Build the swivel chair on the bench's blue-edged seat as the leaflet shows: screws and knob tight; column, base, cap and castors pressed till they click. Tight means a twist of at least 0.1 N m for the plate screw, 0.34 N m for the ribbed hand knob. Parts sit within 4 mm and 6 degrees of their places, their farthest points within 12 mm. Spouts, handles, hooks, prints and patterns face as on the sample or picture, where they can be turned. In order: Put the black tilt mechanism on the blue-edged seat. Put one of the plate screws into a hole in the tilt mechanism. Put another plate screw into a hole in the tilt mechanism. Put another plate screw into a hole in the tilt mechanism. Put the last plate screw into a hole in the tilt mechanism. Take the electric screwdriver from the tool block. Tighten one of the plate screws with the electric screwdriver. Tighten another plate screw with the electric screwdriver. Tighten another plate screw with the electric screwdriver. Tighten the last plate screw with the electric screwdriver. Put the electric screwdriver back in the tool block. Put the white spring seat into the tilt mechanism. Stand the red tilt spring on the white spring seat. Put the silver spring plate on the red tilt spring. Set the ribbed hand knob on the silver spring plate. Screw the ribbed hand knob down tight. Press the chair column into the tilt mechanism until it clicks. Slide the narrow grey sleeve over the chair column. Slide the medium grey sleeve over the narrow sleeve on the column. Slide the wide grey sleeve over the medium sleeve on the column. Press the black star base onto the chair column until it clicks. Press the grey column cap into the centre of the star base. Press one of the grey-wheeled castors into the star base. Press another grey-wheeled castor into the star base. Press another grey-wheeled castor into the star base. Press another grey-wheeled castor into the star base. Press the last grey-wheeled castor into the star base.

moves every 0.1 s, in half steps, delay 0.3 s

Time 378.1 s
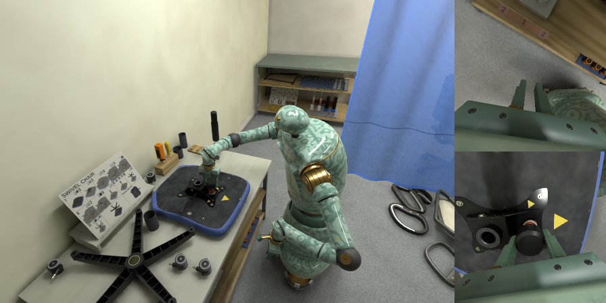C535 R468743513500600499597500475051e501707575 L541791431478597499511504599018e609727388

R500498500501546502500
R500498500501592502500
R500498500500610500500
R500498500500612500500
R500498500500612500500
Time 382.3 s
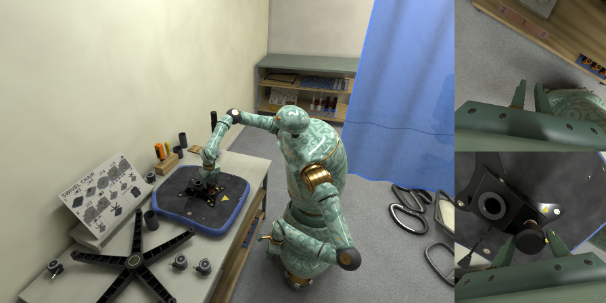C535 R468743513499600500582501558062e502665573 L541791431478597499511504599018e609726388

R500500500501390502500
R500500500501388502500
R501500502503388501500e497526506
R503500501503388501500
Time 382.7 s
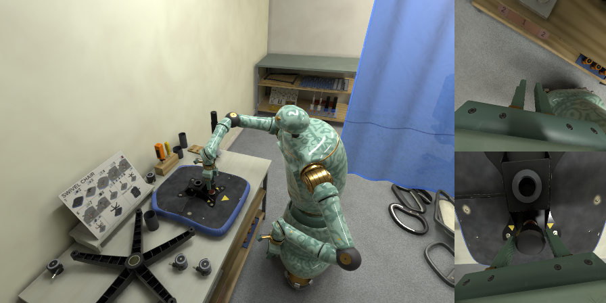C535 R468743513500600499514501599062e500673577 L541791431478597499511504599018e609727388

R502498499501388502500
R500498500501390502500
R501500502500390500500
R501500502500390500500
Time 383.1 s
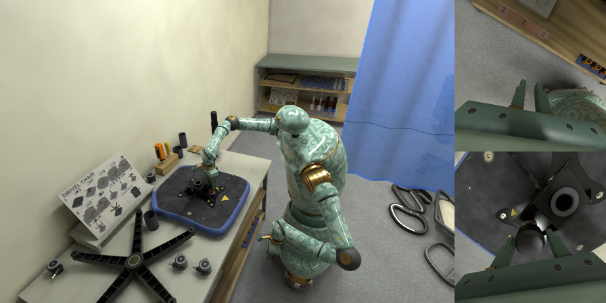C535 R468744513500600500436500577062e499679578 L541791431478597499511504599018e609727388

R500500500501390502500
R502500499501388502500
R502500499501388502500
R501498502501394502479
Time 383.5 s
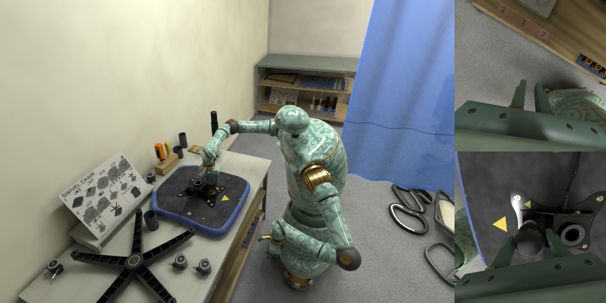C535 R468744513500600499400500506062e499686579 L541791431478597499511504599018e609727388

R501498502501430502500
R502500499500470500500
R502500499
hold
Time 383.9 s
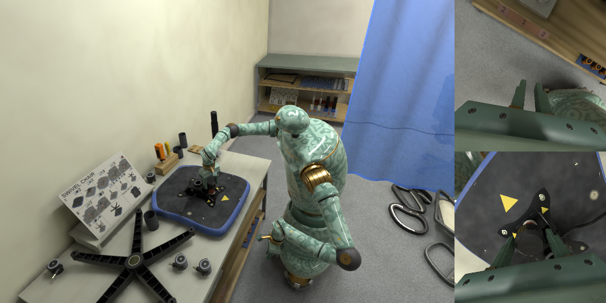C535 R468744513499600500427499432055e499692579 L541791431478597499511504599018e609727388

hold
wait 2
R502500499500542500500
R502500499500584500500
R502500499500602500500
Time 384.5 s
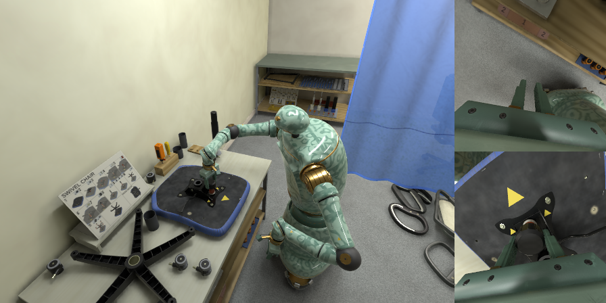C535 R467743513500600500437499423050e499693579 L541791431478597499511504599018e609727388

R502500499499604498500
R502500499499606498500
R502500499499604498500
R499500498497602499500
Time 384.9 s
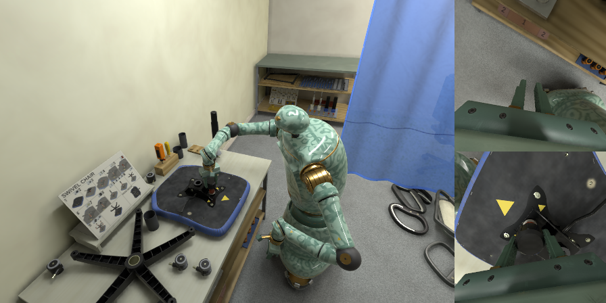C535 R468744514499600500408499460050e499689579 L541791431478597499511504599018e609727388

R499500498497602499500
R499500498497602499500e502466496
R499500498497604499500
R499500498496604500500
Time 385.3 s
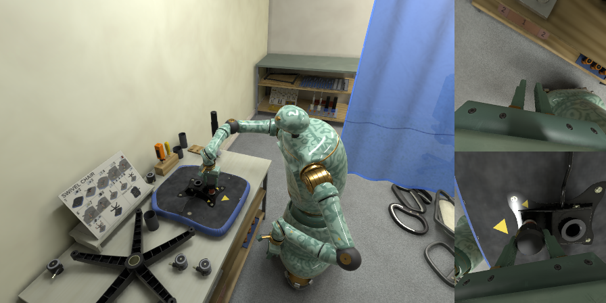C535 R468744514499600501407499535050e499683579 L541791431478597499511504599018e609727388

R499500498496604500500
R499500498496602500500
R497500499496602500500
R497500499496604500500
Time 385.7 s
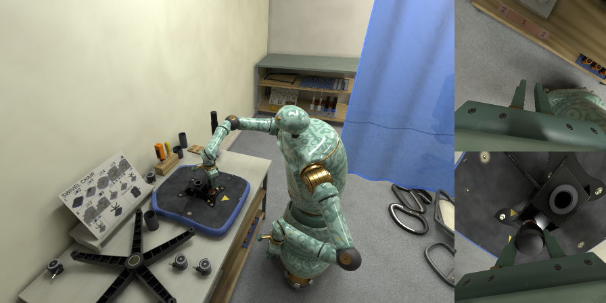C535 R468744514499600502457498590050e500676577 L541791431478597499511504599018e609727388

R497500499497604502500
R497500499495604503500
R497500499495600503500
R500500500500484500500
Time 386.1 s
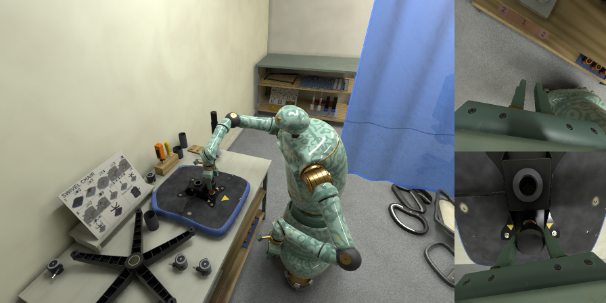C535 R468744513500600502530498595050e501671575 L541791431478597499511504599018e609727388

R501500502500446500500
hold
hold
hold
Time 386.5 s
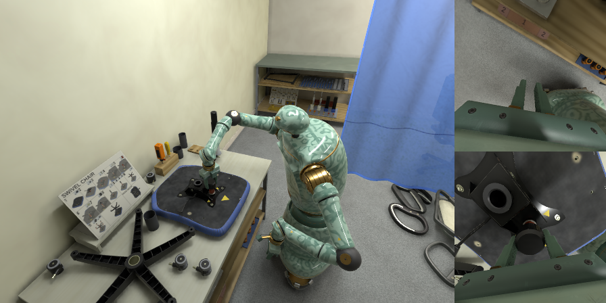C535 R468744513501600502568498574050e501668573 L541791431478597499511504599018e609727388

R500500500500502500500
R500500500500510500500
hold
R501500502500508500500
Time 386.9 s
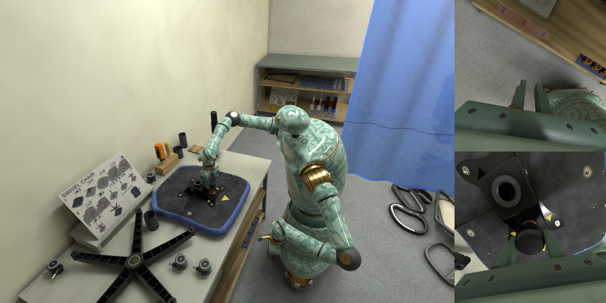C535 R468744513500600502559498581050e501669574 L541791431478597499511504599018e609727388

hold
hold
R501498502500500500500
hold
